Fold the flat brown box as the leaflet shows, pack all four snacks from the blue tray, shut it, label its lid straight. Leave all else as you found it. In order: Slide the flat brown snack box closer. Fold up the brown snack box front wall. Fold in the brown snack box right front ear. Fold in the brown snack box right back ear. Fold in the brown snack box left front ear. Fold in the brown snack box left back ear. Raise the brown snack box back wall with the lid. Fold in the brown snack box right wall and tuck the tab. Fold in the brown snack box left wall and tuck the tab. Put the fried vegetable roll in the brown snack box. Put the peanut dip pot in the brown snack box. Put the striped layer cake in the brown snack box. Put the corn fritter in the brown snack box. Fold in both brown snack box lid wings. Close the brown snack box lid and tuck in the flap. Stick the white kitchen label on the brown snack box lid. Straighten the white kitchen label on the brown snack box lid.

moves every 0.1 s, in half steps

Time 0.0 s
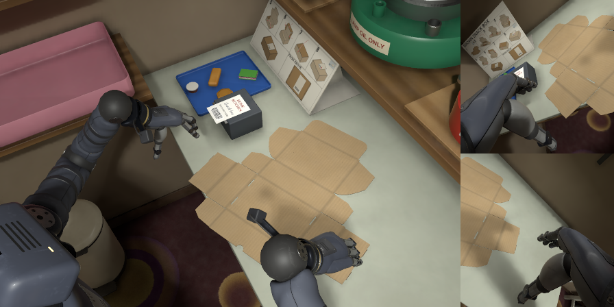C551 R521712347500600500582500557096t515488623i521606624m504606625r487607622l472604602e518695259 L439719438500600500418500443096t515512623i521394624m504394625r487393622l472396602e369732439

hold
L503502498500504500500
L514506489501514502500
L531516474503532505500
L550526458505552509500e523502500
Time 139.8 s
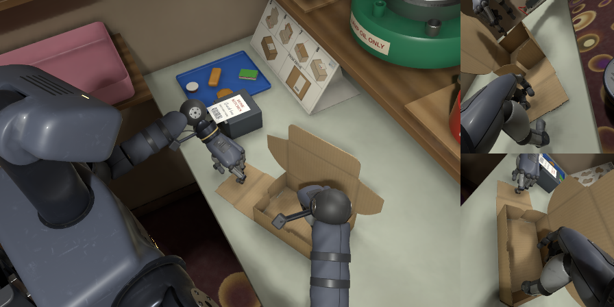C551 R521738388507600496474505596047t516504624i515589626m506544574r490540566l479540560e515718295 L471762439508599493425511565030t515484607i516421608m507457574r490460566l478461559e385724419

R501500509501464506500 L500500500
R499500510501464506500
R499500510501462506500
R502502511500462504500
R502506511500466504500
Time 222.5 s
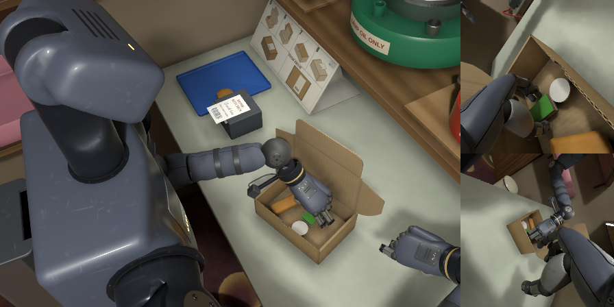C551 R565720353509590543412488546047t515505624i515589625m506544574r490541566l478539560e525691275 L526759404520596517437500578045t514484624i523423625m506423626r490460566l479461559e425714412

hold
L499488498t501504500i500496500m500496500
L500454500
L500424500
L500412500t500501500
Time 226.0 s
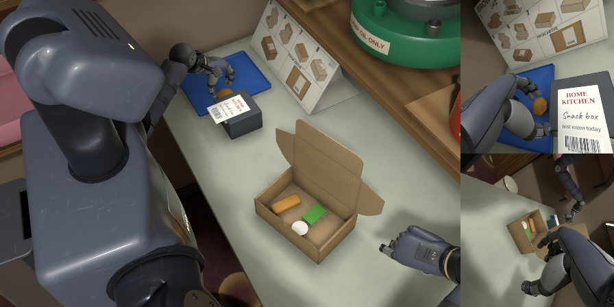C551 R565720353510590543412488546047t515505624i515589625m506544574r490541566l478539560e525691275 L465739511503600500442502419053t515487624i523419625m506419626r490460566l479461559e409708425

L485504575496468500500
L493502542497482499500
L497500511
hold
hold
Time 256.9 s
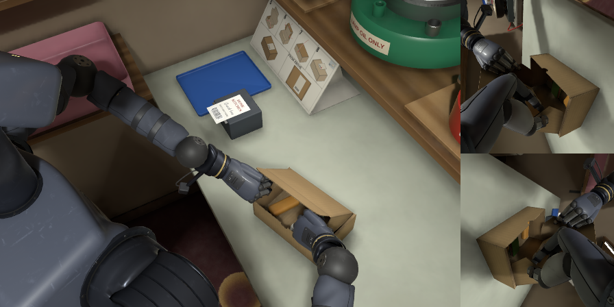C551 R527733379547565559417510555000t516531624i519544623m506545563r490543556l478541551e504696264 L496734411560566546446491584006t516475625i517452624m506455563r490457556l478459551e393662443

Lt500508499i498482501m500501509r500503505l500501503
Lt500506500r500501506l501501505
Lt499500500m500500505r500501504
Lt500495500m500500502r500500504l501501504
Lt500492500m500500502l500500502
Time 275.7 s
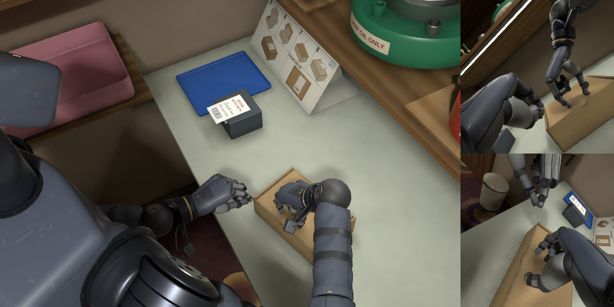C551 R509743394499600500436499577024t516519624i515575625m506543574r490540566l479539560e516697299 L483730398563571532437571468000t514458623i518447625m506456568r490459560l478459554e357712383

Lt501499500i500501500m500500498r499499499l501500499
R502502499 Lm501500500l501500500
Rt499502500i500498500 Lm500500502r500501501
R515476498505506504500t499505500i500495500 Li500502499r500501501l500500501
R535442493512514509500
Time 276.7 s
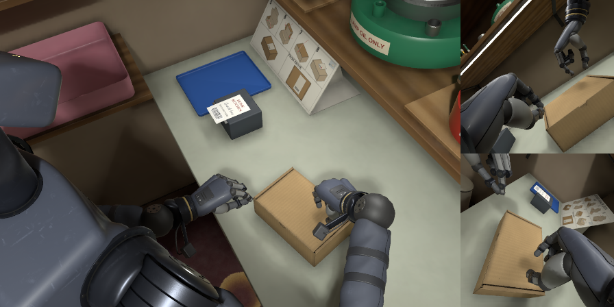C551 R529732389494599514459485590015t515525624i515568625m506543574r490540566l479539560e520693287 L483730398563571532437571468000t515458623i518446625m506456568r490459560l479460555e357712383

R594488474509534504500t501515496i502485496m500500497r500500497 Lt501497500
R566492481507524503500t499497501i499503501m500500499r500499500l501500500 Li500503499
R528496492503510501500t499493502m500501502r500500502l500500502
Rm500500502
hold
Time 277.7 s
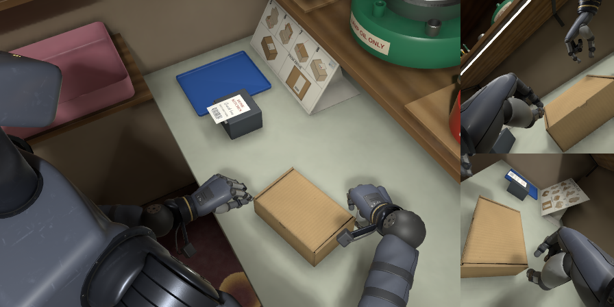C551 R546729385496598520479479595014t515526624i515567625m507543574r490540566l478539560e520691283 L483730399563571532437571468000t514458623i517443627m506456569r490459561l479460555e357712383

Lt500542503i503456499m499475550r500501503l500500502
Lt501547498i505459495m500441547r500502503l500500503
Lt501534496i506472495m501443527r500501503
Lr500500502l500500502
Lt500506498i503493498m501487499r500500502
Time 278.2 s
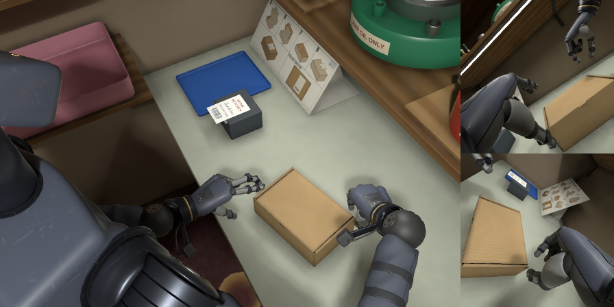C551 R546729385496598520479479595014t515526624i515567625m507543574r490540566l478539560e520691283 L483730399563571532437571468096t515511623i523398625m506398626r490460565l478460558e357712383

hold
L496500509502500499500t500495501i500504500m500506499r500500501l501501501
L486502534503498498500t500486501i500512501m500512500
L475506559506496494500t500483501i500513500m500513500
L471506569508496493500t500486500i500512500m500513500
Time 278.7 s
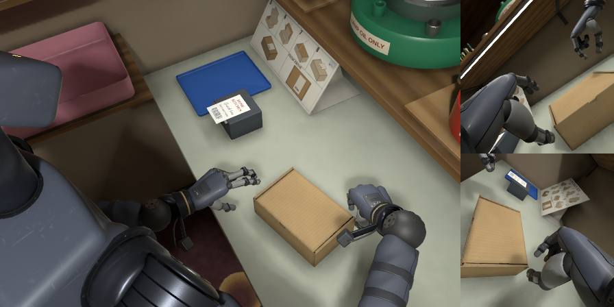C551 R546729385496598520479479595014t515526624i515567625m507543574r490540566l478539560e520691283 L480730406564569535439573469079t515500624i524406625m506406625r490460566l479461559e354711384

L470506570506496494500t500487500i500512500m500512500e476488522
L471504569506496494500t500487500i500513500m500512500
L473504570508496493500t500487500i500512500m500512500
L471506569509496495500t500489500i500512500m500512500
L471506569509496495500t500491500i500511500m500511500
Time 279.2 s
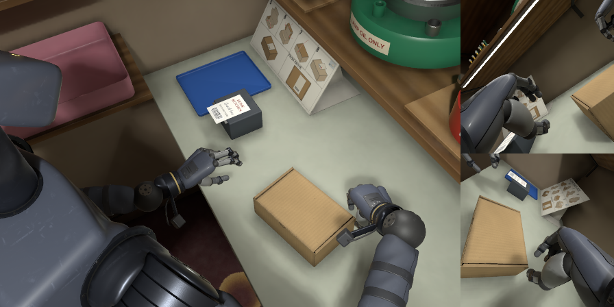C551 R546729385496598520479479595014t515526624i515567625m507543574r490540566l478539560e520691283 L473732425566563542444578472040t515481624i524425625m506425625r490460566l479461560e348708389

L471504569508496493500t500493500i500505500m500505500
L471504569506496494500t500498500i500504500m500504500
L471506569506496494500t500501500i500501500m500500501
L473506570508496493500t500498499i500503499m500503499r500500499
L473506568508496493500t500501500i500501500m500501500r500499500
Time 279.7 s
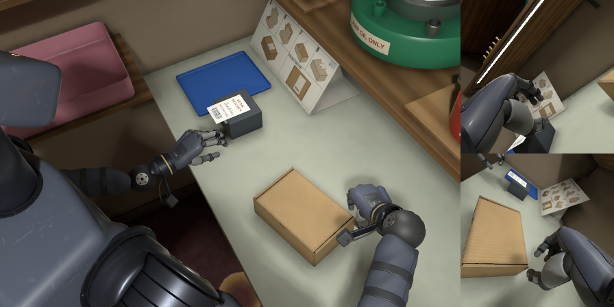C551 R546729385496598520479479595014t515526624i515567625m507543574r490540566l478539560e520691283 L465733445568555548450583475028t515475624i524433625m506432625r490460566l479461560e345703401

L473506568506496494500t500496500i500502500m500502499r500500499
L472508566505496497500t500493499i499503500m500503499r500500498l500499498
L475510562505496497500t500500501i500499500m500500501r500500499l500500499
L477514558505498497500t500502501m500499501r500500501l500500501
L477520554
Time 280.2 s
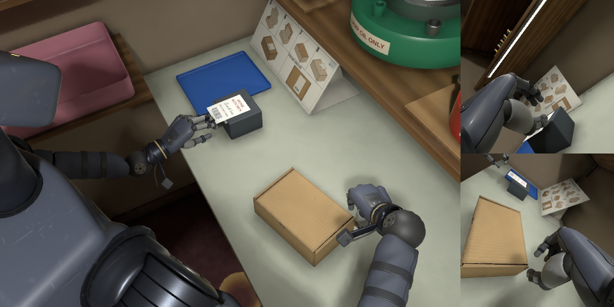C551 R546729385496598520479479595014t515526624i515567625m507543574r490540566l478539560e520691283 L458735461568550553454586478023t515472624i523434625m506434625r490460565l479461558e346697411

L477522551502498499500t500501500
L480524547
L481526546
L481526546
L483526545
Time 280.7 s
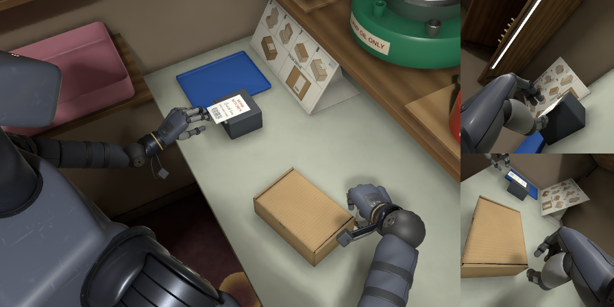C551 R546729385496598520479479595014t515526624i515567625m507543574r490540566l478539560e520691283 L452742476569549554455587479026t515474625i524433625m506433626r490460566l479461560e350694417

L483524538
L489514521
hold
L500500500
hold
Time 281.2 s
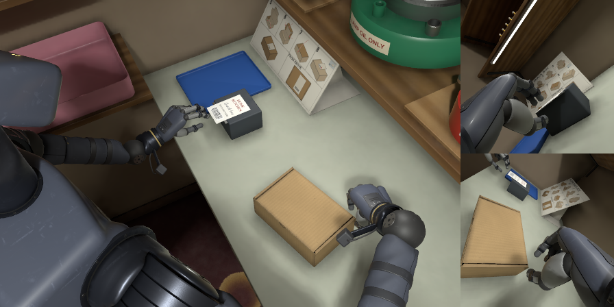C551 R546729385496598520479479595014t515526624i515567625m507543574r490540566l478539560e520691283 L450745481568549554455587479026t515474625i524433625m506433626r490460566l479461560e353694419

L504500502
L514500508
L523500514
L528498516
L528498516
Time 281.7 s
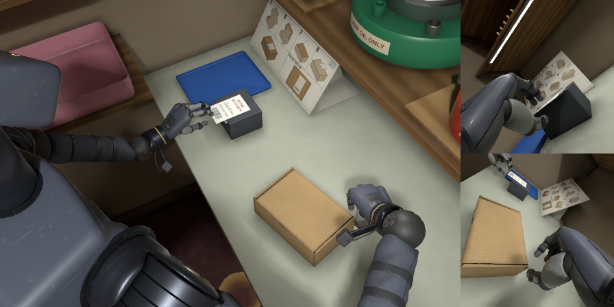C551 R546729385496598520479479595014t515526624i515567625m507543574r490540566l478539560e520691283 L454745484568549554455587479026t515474625i524433625m506433626r490460566l479461560e358694420

L526498517
L523500514
L512498509e516494511
L504498502
hold
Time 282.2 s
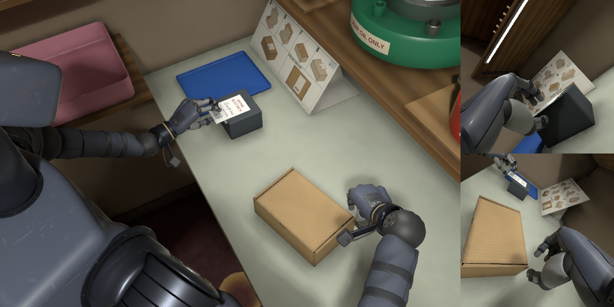C551 R546729385496598520479479595014t515526624i515567625m507543574r490540566l478539560e520691283 L459744487568549554455587479026t515474625i524433625m506433626r490460566l479461560e363694423

hold
hold
Lt500497500i500501500m500502500
Lt500494500i500504500m500505500
Li500504500m500505500
Lt500495500i500505500m500506500
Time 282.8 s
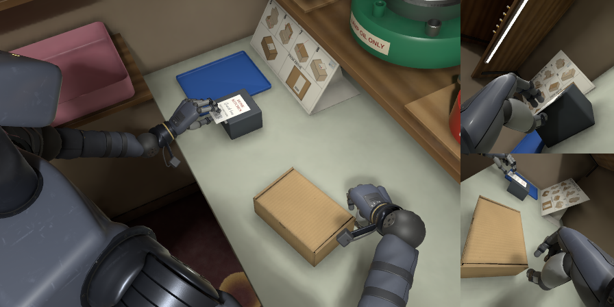C551 R546729385496598520479479595014t515526624i515567625m507543574r490540566l478539560e520691283 L459745487568549554455587479017t515469625i524436625m506438626r490460566l479461560e363694423

Lt500495500i500505500m500506500
Lt500495500i500505500m500506500
Lt500495500i500505500m500506500
Lt500495500i500505500m500506500
Lt500495500i500505500m500505500
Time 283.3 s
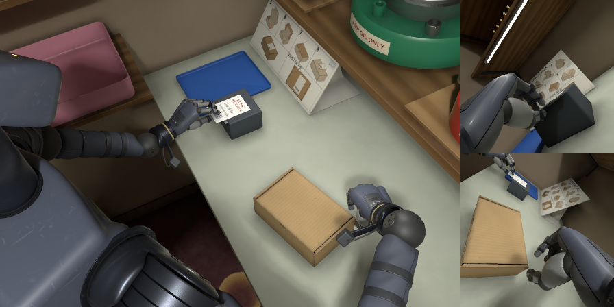C551 R546729385496598520479479595014t515526624i515567625m507543574r490540566l478539560e520691283 L459745487568549554455587479002t515462625i524443625m506446626r490460566l479461560e363694423

Lt500495500i500505500m500501500
Lt500497499i500503500m500503499
Lt500492497i499503498m500506497r500500499l500500499
Lt501487495i498505497m499508496r500500497l501500497
Lt501484494i498507497m499509495
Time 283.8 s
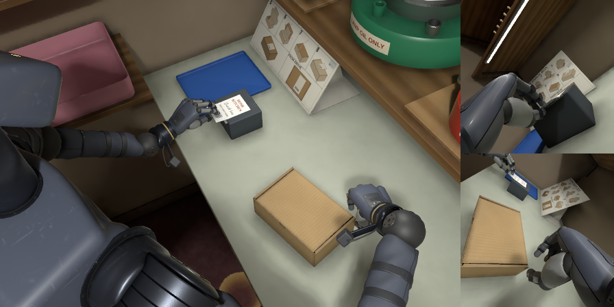C551 R546729385496598520479479595014t515526624i515567625m507543574r490540566l478539560e520691283 L459744487568549554455587479000t515460624i523446625m506447626r490460564l479461558e363694423

Lr500500497l501499497
Lt502486495i499506498r500500497l501500497
Lr500500497l500500498
Lr500500497l500500498
Lr500500497l500500498
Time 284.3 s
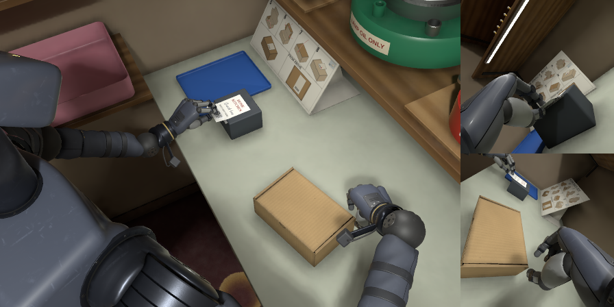C551 R546729385496598520479479595014t515526624i515567625m507543574r490540566l478539560e520691283 L459744487569549554455587479000t515459624i524446625m507447626r490460560l479461554e363694423

Ll500499498
hold
L502504499r500499498l500499499e504488514
Le507480524
L502504499498502501500e509478523
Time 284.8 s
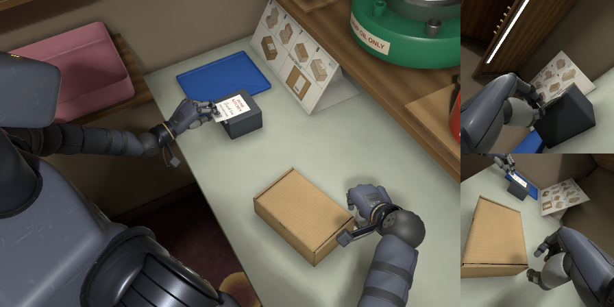C551 R546729385496598520479479595014t515526624i515567625m507543574r490540566l478539560e520691283 L459744487568549554455587479000t515459624i524446625m507447626r490460557l478459552e364691425

Lm499510495r499499499l500499499e510480520
Le510482520
L501500497e506484517
L501492497r500498499e496486512
L501482497
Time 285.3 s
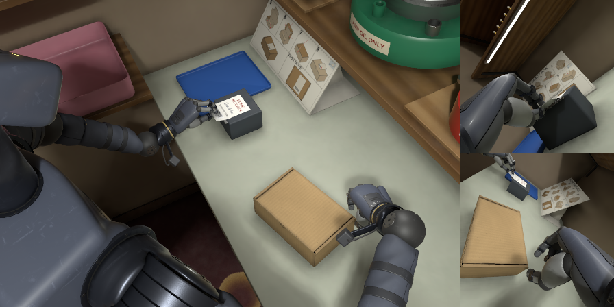C551 R546729385496598520479479595014t515526624i515567625m507543574r490540566l478539560e520691283 L459743487569549554455587479000t515459624i524447625m507448626r490458556l478458551e365687430

L499470498
L496460498
L497456499
L499454498
L499452498
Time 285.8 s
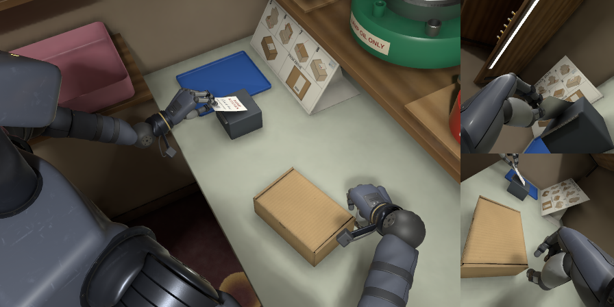C551 R546729385496598520479479595014t515526624i515567625m507543574r490540566l478539560e520691283 L459732486569549553454586479000t516458624i524447625m507449625r490457556l478458551e358682432

L499448491
L501446483
L509452469
L521464450
L530476433
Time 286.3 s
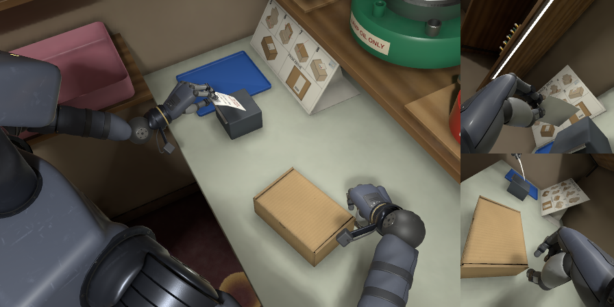C551 R546729385496598520479479595014t515526624i515567625m507543574r490540566l478539560e520691283 L462720478569550553454586479000t516458624i524447625m507449625r490457556l478458551e350678433

L534482425
L538484423502498499500e511518491
R500500500 L543488420500496500500
L550492421500496500500
L556498419500494500500
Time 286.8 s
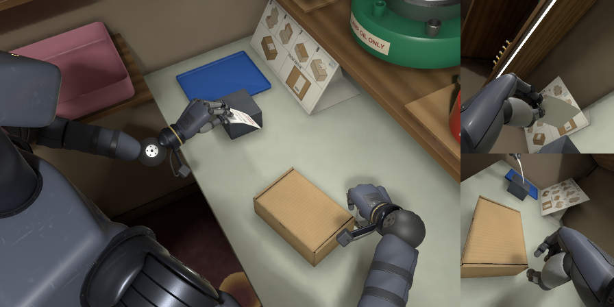C551 R546729385496598520479479595014t515526624i515567625m507543574r490540566l478539560e520691283 L473717456567549555455586478000t516458624i524447625m507449625r490457556l478458551e354684429

L560500417500492500500e554546474
L560500417500490500500e561546470
L561502416500490500500e567546464
L561502416500492500500e570544457
L560502417500492500500e571542452
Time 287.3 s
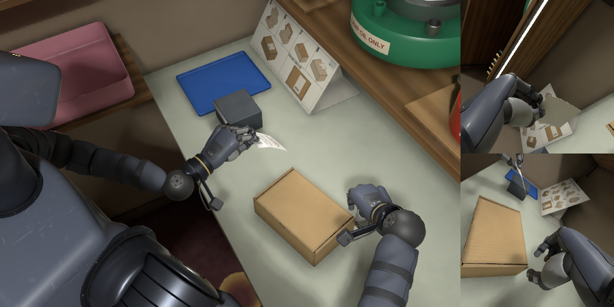C551 R546729385496598520479479595014t515526624i515567625m507543574r490540566l478539560e520691283 L490717433562549561457586474000t516458624i524447625m507449625r490457556l478458551e371697420

L559500415500490500500e576538447
L561500416500490500500
L561500416500492500500
L561500416500492500500
L560502417500492500500e580514431
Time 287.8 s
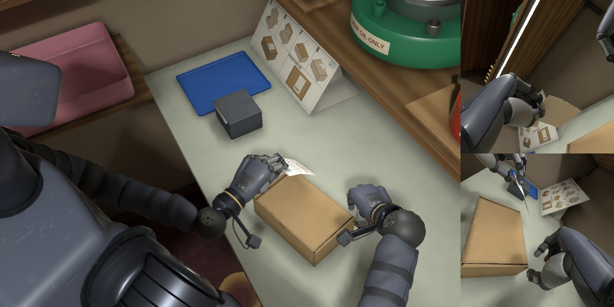C551 R546729385496598520479479595014t515526624i515567625m507543574r490540566l478539560e520691283 L507717410556549566460586470000t516458624i524447625m507449625r490457556l478458551e392706402

L560502417500490500500e582504431
L561500416500490500500e591488442
L549498430500494500500e579478461
L524500467e540486485
hold
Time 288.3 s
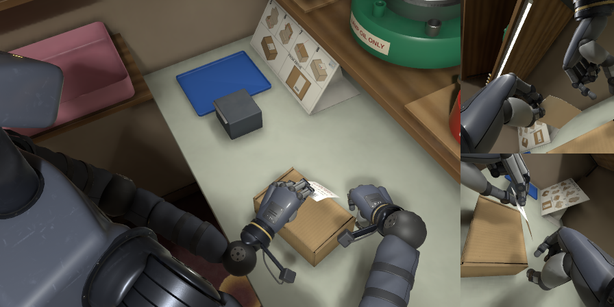C551 R546730385496598520479479595014t515526624i515567625m507543574r490540566l478539560e520691283 L518718394552549570462587468000t516458624i524447625m507449625r490457556l478458551e412703390

hold
hold
L500500500500500500500
hold
Le507492508
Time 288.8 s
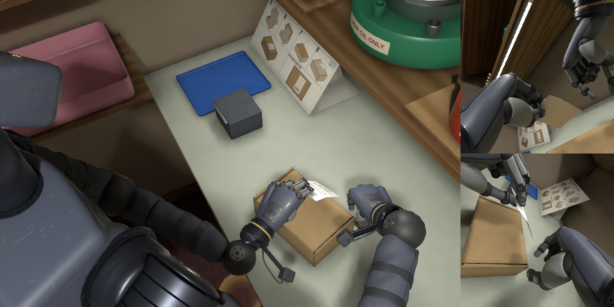C551 R546729385496598520479479595014t515526624i515567625m507543574r490540566l478539560e520691283 L518718395552549570462587468000t516458624i524447625m507449625r490457556l478458551e411704390

Le514486519
Le516484523
L498512501502502503500
L499526503506506506500
L499534503507508508500e496498509
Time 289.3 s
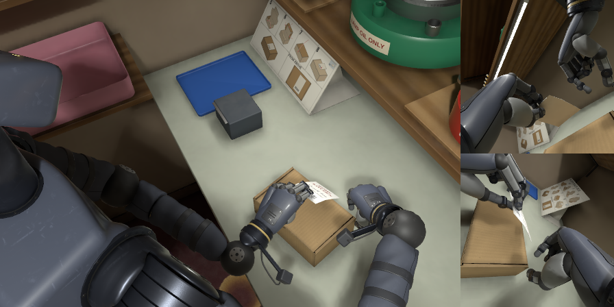C551 R546729385496598520479479595014t515526624i515567625m507543574r490540566l478539560e520691283 L518722395553549570458586471000t516458624i524447625m507449625r490457556l478458551e413701394

R498500501 L497534502509508506500
R485506521495500499500 L493534500
R464514545489500497500 L490532495502504503500e482516483
R455518557487502498500 L488530491501502502500e482518478
R452520560486502497500 L485530490
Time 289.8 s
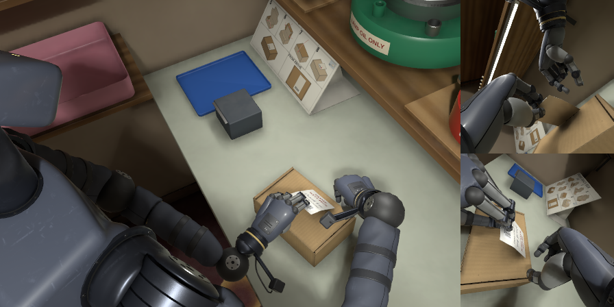C551 R538733394497599512479487597014t515526624i515567625m507543574r490540566l478539560e520693290 L515731394554548569455586476000t516458624i524447625m507449625r490457556l478458551e411703392

R453520557488500496500 L487528489
R457522552488500496500 L488530488
R464530538489500497500 L488532488
R474538523489500497500 L489530490
R485536509 L493520492
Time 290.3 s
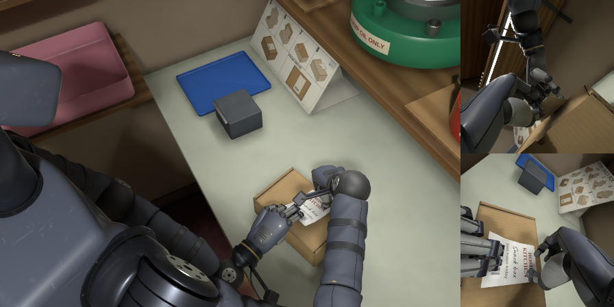C551 R529740404500600502479498598014t515526624i515567625m507543574r490540566l478539560e517696304 L512738392554548569455586476000t516458624i524447625m507449625r490457556l478458551e410705388

R493528504497500499500
R500516500
hold
hold
R501510497 Lt502489496i499504498m498507496
